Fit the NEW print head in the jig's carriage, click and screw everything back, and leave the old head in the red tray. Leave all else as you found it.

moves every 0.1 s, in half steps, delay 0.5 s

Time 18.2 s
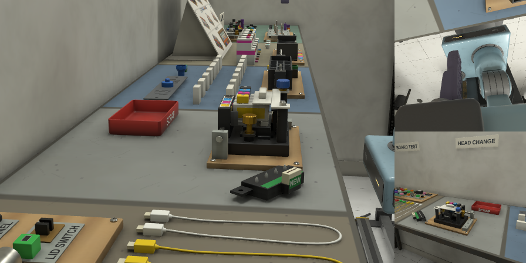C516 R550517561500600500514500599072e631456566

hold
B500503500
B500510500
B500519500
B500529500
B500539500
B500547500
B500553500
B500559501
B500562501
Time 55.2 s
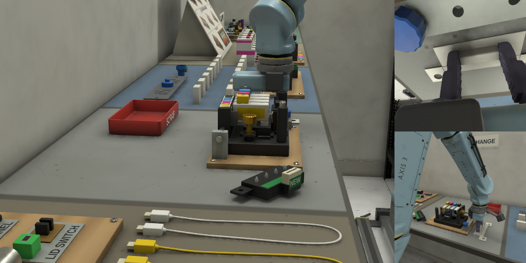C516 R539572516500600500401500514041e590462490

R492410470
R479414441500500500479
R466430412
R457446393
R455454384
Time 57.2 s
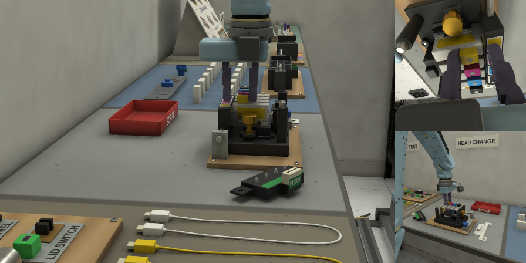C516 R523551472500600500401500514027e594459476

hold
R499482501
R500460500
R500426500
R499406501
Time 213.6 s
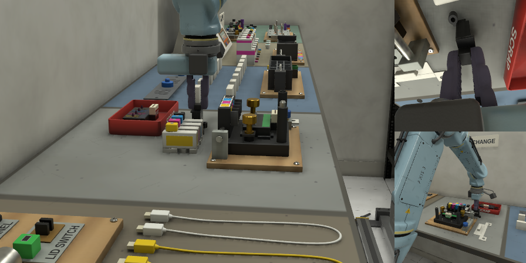C516 R504562507500600500401500514012e572469489

R533434470
R555462450
R574486433
R586500422
R589504422
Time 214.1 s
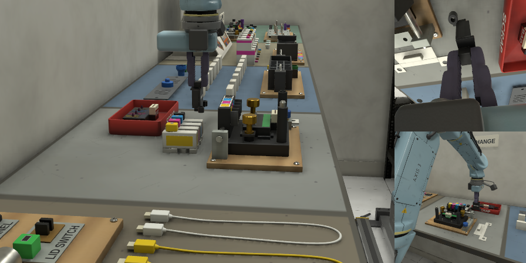C516 R505546507500600500401500514012e580465486

R584506426
R573508434
R549518456
R525526477
R509520492
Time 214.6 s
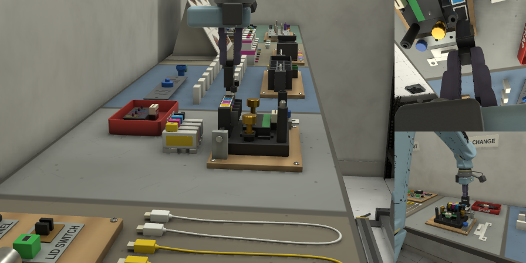C516 R521540493500600500401500514012e596459480

hold
hold
hold
R500502500
R500506500
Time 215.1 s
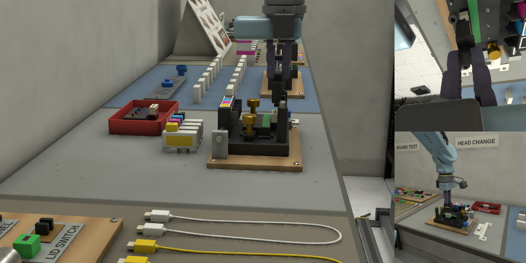C516 R538544479500600500401500514012e610456475

R500508500
R500510500
R500510500
R500510500
R500510500
R500510500
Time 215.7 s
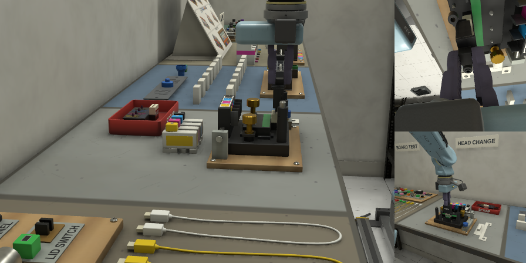C516 R538545478500600500401500514012e610456475

R500510500
R500510500
R500512500
R500512500
R500510500
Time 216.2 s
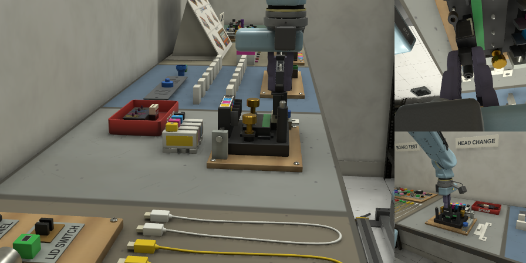C516 R538548478500600500401500514013e609456475

R500510500
R500510500
R500510500
R500510500
R500510500
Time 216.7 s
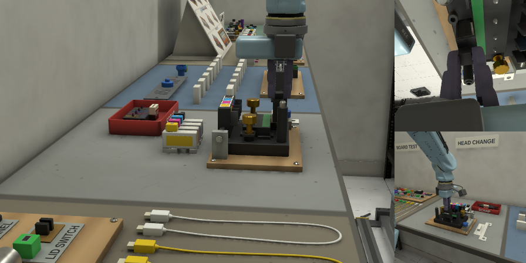C516 R538551478500600500401500514013e607456475

R500510500
R500512500
R500516500
R499520499
R497522500
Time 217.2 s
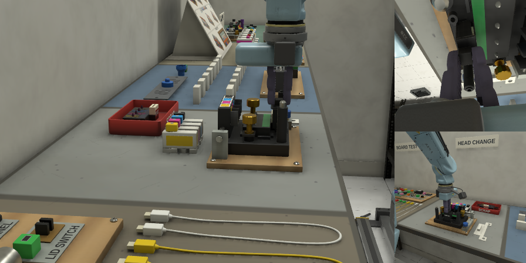C516 R538554478500600500401500514013e605457476

hold
hold
R497516500
R497510500500500500511
R500508500
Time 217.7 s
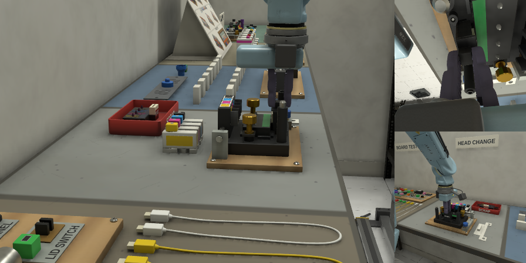C516 R538554478499600500401499514013e605457476

hold
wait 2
R500496500
R503490500
R503468500
R499452501
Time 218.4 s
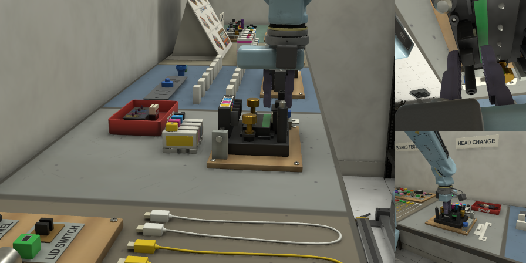C516 R538555478499600500401499514024e605457476

R486456505
R465474512500500497505
R436498525
R409518536500500500500
R393528543
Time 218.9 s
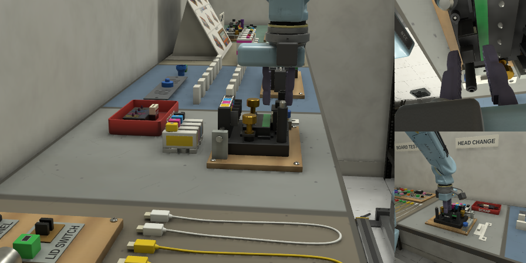C516 R539552478500600500401500514024e607456475

R390528543
R392528541
R403526536
R434530525
R464534514
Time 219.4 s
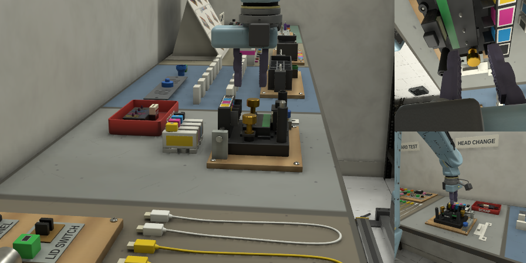C516 R525547483500600500401500514029e597458478

R486522505
hold
hold
hold
hold
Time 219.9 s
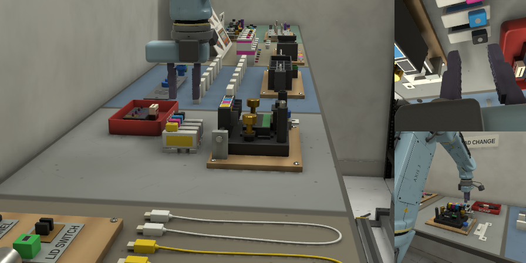C516 R499555493500600500401501514029e573469484

R500520500
R499536501
R496530501
R496514501
hold
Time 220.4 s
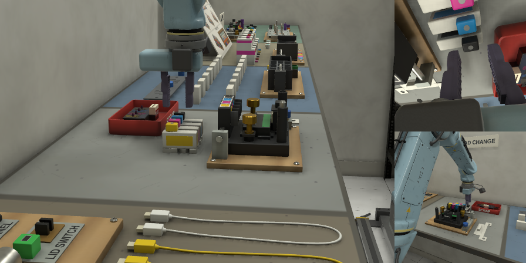C516 R498558493500600500401500514029e570470485

hold
R500500500500500500471
hold
hold
hold
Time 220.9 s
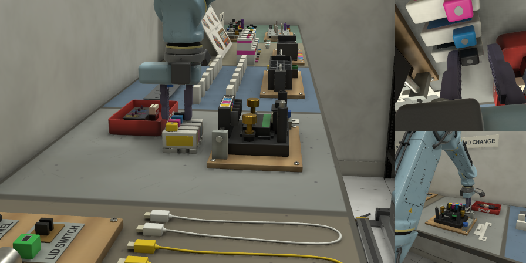C516 R497564494500600500401500514029e567472485

hold
hold
hold
hold
R499480499
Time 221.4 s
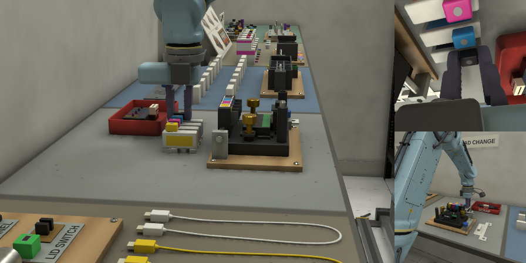C516 R497564494500600500401500514018e567472485

R500454500
R503422500
R511404498
R539408492
R569430486
R599454481
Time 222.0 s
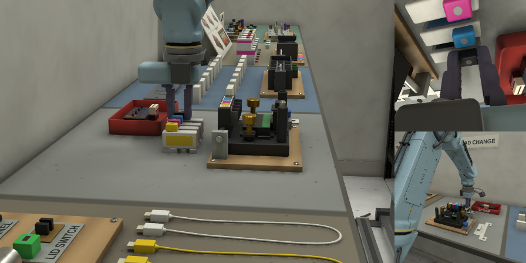C516 R497562494500600500401500514018e568471485

R612474477
R593490483
R560506489
R527532494
R509548498
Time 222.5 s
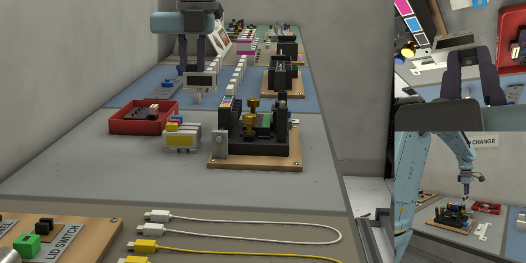C516 R505540492500600500401500514018e582464482

R500536500
hold
hold
hold
hold
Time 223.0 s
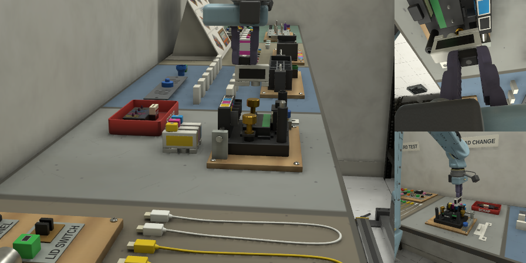C516 R525540488500600500401500514018e600458478

R500504500
R500506500
R500508500
R500510500
R499512501
R500510500
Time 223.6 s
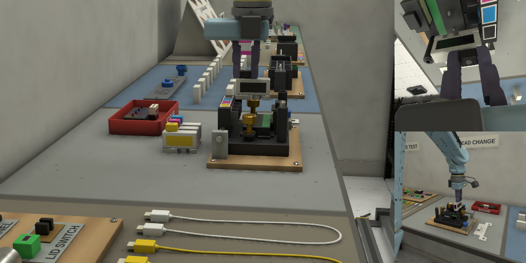C516 R525544488500600500401500514018e599458479

R500510500
R500510500
R500510500
R500510500
R500510500
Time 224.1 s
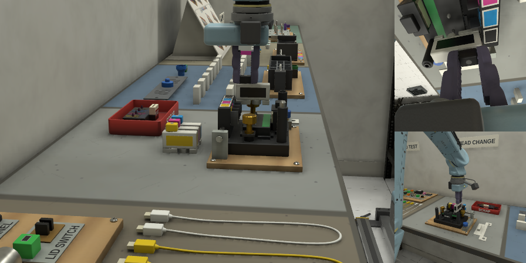C516 R525547488500600500401500514018e597458479

R500512500
R500510500
R500510500
R500512500
R500516500
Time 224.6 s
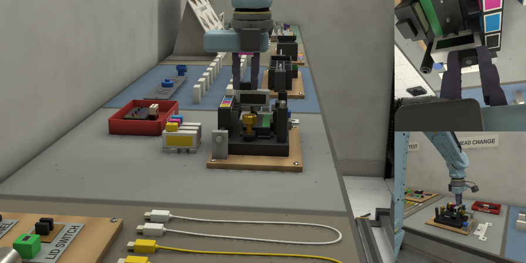C516 R525549488500600500401500514018e596459479

R500522500
R500524500
hold
hold
R500516500
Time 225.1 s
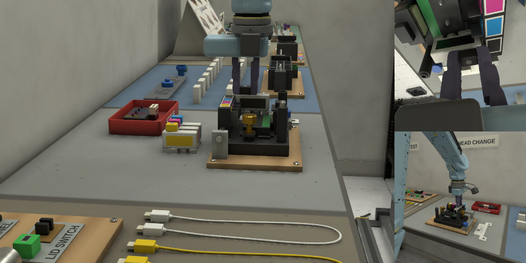C516 R525551489500600500401500514018e595459479

R500510500500500500511
R500508500
hold
R500508500
hold
R503504500
R504496499
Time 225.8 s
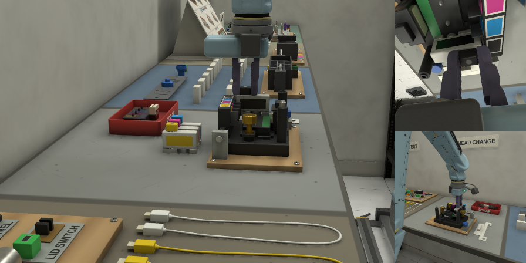C516 R525551489500600500401500514021e595459479

R504474499
R500452500
R490456501
R476474500
R449508497
R425538498
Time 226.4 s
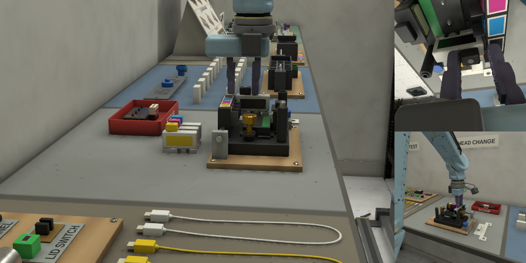C516 R526549488500600500401500514029e597459479

R405556499
R401560498
R418550499e415542504
R439536498e438532500
R467518500e467518500
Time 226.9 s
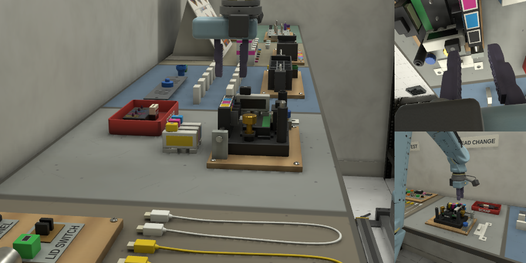C516 R516546488500600500401500514029e589461480

hold
hold
hold
R500520500
R500536500
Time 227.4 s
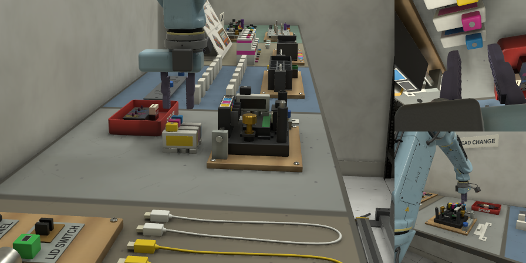C516 R497558487500600500401500514029e571469482

R499532501
R496514501
hold
hold
R500500500500500500471
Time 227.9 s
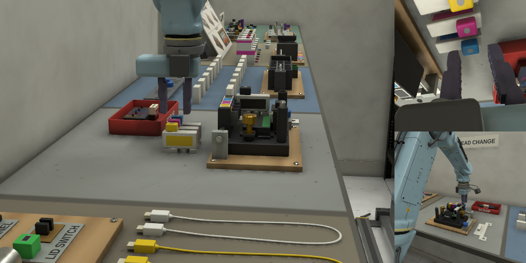C516 R497561487500600500401500514029e569470482

hold
hold
hold
hold
hold
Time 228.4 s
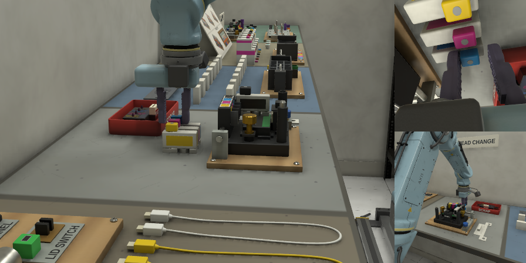C516 R496564488500600500401500514029e567472482

hold
hold
R500484500
R500464500
R500434500
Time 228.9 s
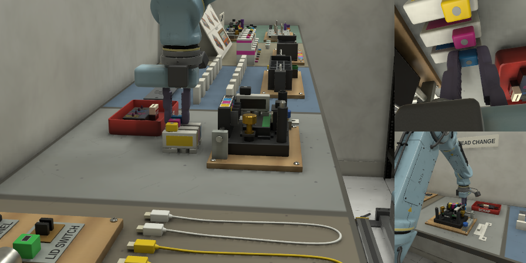C516 R496564488500600500401500514018e567472482

R500414500
R503406500
R509408498
R533428495
R559454490
R586470484
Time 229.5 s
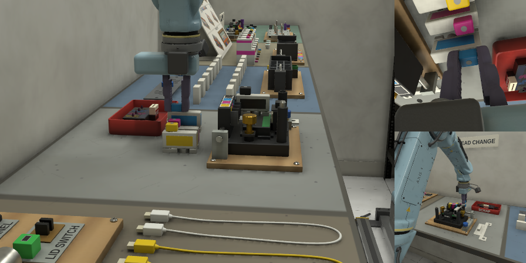C516 R496556488500600500401500514018e570470482

R603480480
R597486482
R573496488
R539520492
R516544497
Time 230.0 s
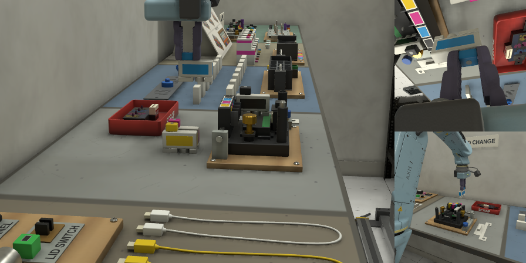C516 R503535487500600500401500514018e582464480

R503558500
R500556500
R499532501
R500510500
hold
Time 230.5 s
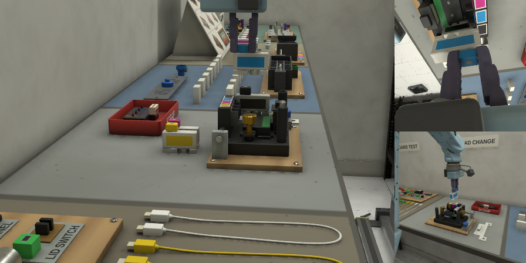C516 R524534483499600500401499514018e602457477

R500500500
hold
R500504500
R500506500
R500508500
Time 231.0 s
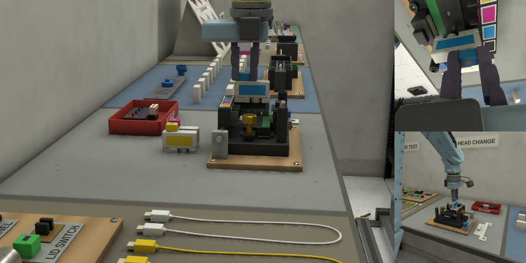C516 R525544483500600500401500514018e598458477

R500510500
R499510499
R499510499
R500510500
R500510500
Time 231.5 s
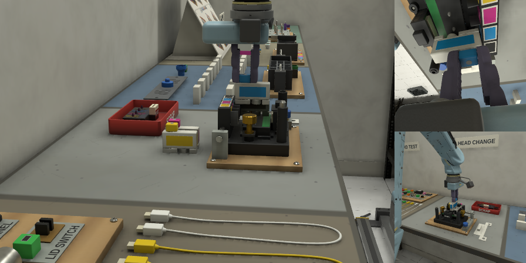C516 R525545483500600500401500514018e598458477

R500510500
R500512500
R500512500
R500510500
R500510500
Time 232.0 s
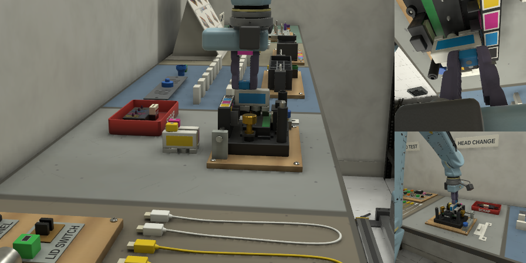C516 R524548483500600500401500514018e597459478

R500510500
R500512500
R500516500
R500522500
R500524500
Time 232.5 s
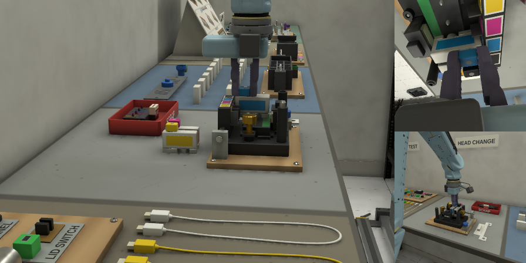C516 R524551483500600500401500514018e595459478

R500524500
hold
hold
R500516500
R500510500500500500511
hold
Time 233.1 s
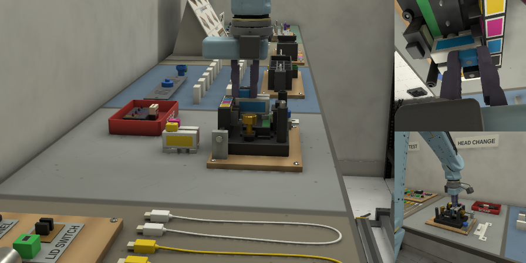C516 R525551483500600500401500514018e595459478

R500508500
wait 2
R503504500
R504496499
R504474499
R500454500
R490456501
R476474500
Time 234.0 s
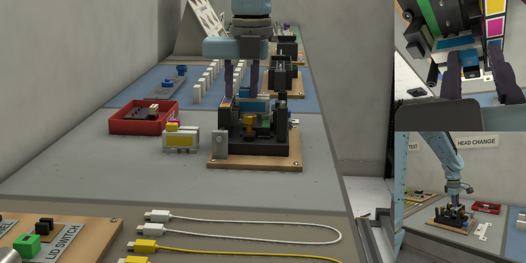C516 R525551483500600500401500514029e595459478

R449506497
R424538496
R405558497
R402558497
R417550497
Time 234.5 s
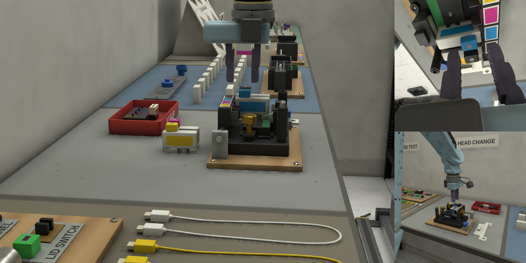C516 R524544483500600500401500514029e598458477

R438538497
R466520498
R489506499
hold
hold
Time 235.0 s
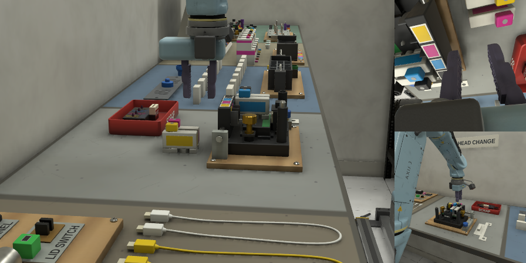C516 R504553482500600500401500514029e577466480

R500520500
R499536501
R496532501
R496514501
hold
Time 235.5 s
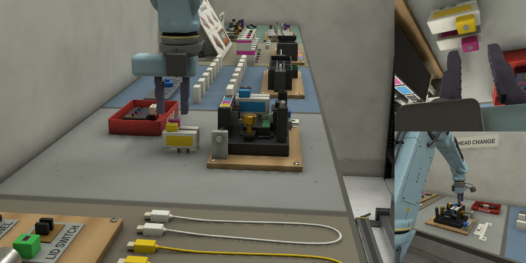C516 R496558481500600500401500514029e569470480

hold
R500500500500500500471
hold
hold
hold
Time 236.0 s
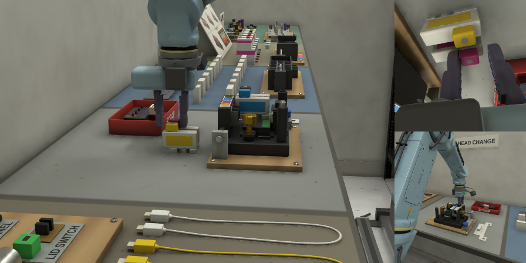C516 R495563481500600500401500514029e566472481

hold
hold
hold
hold
R500484500
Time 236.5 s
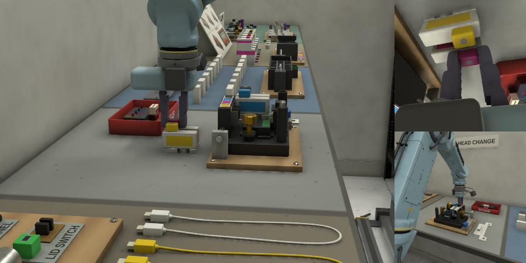C516 R495564481500600500401500514018e566472481

R500464500
R500436500
R500414500
R503404500
R510408499
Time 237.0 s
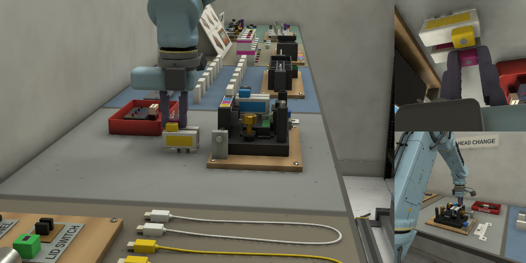C516 R495563481500600500401500514018e566472481

R533430495
R559454490
R587470486
R604480484
R593486486
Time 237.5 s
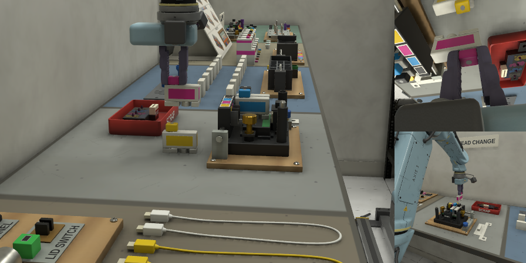C516 R495543481500600500401500514018e573468480

R570496491
R540520494
R517544498
R503558500
R500556500
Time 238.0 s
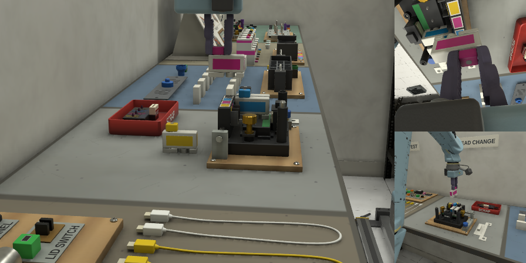C516 R516532479499600500401499514018e592460477

R500532500
R500512500
hold
hold
hold
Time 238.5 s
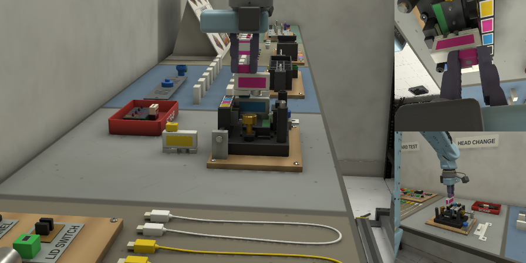C516 R524541478500600500401500514018e599458476

R500502500
R500506500
R500508500
R500510500
R500510500
R500510500
R500510500
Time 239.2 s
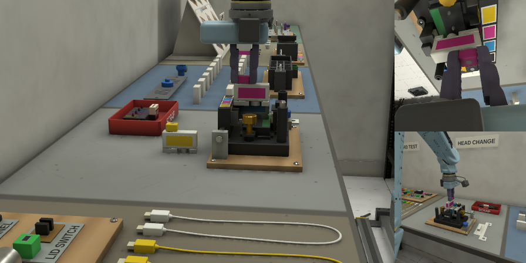C516 R524544478500600500401500514018e598458476

R500512500
R500512500
R500510500
R500510500
R500510500
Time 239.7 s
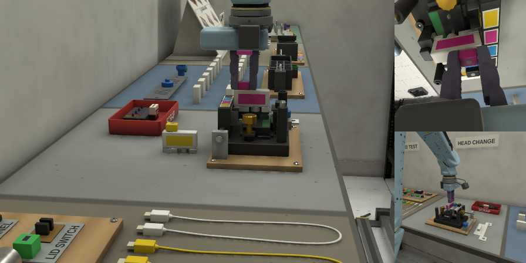C516 R524547478500600500401500514018e596459477

R500510500
R500510500
R500512500
R500516500
R500522500
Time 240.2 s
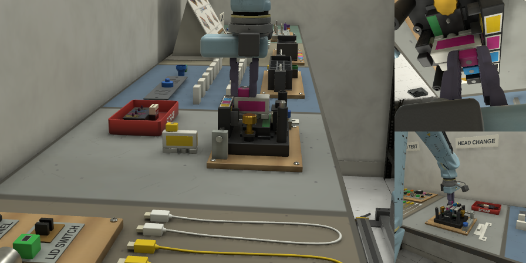C516 R524550478500600500401500514018e595459477

R500524500
R500524500
hold
hold
R500516500
